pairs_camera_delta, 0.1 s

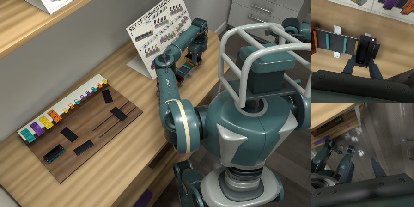R 508 -156 1186, 3 59 80, 76 -54 37, 50. L 218 -232 1435, 7 62 78, 62 -64 45, 38. Base. Camera 1876, -3 -60 -80

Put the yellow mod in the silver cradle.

R: position x=+0 y=+0 z=+0 | L: position x=-2 y=+2 z=+3 rotation rx=+0.1 ry=-0.1 rz=+0.1 grip=-36
